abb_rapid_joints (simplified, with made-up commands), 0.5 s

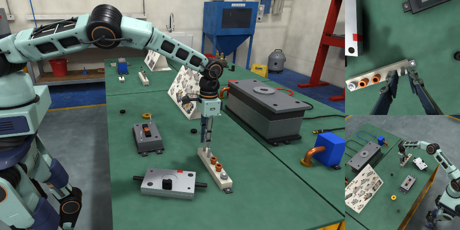R joints 24 71 31 54 -33 62 7, 680 -122 77, 0 0 -100, 5 100 0, 26. Torso joints 428. Base. Camera 361 -832 552, 23 87 -43, 97 -25 0
MoveAbsJ [24.0,70.6,30.8,54.4,-33.0,62.1,6.9], v10, fine, tool0;
g_MoveTo 25.7;
Set_torso [427.8];
Set_base [0.0,0.0,0.0];

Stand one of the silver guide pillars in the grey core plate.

MoveAbsJ [23.8,71.5,30.4,54.3,-33.2,61.1,6.8], v30, fine, tool0;
Set_base [0.0,-0.1,0.0];
